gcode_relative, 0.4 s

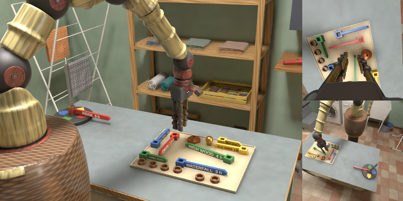R 555 -413 937, 2 4 -100, 88 -48 0, 33. Base. Camera -784 -541 1619, 90 17 -39, 17 -99 -4

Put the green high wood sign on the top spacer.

G91 G1 X-29.5 Y-69.6 Z-24.9 A-1.1 B1.0 C-0.5 S30.7
